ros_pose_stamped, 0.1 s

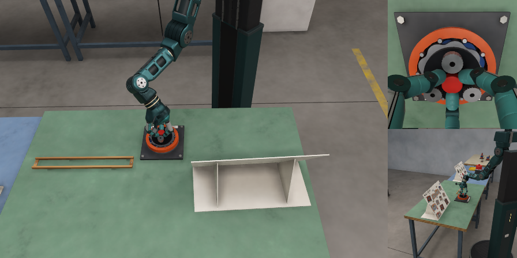R 487 173 876, 0 0 -100, 31 -95 0, 22, tips 0 -18 152, 15 9 152, -18 11 152. Base. Camera 882 886 1859, -40 -50 -77, -75 66 -4
pose: {position: {x: 0.4870, y: 0.1730, z: 0.8762}, orientation: {x: 0.988, y: 0.157, z: 0.001, w: 0.000}}
gripper: {position: 0.0217}
thumb: {thumb_x: 0.0000, thumb_y: -0.0183, thumb_z: 0.1518}
index: {index_x: 0.0154, index_y: 0.0089, index_z: 0.1522}
middle: {middle_x: -0.0184, middle_y: 0.0106, middle_z: 0.1516}
base: {forward: 0.0000, left: 0.0000, turn_left: 0.000}

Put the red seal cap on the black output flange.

pose: {position: {x: 0.4863, y: 0.1730, z: 0.8762}, orientation: {x: 0.988, y: 0.158, z: 0.000, w: 0.000}}
gripper: {position: 0.0072}
thumb: {thumb_x: 0.0000, thumb_y: -0.0168, thumb_z: 0.1513}
index: {index_x: 0.0124, index_y: 0.0074, index_z: 0.1512}
middle: {middle_x: -0.0154, middle_y: 0.0092, middle_z: 0.1506}
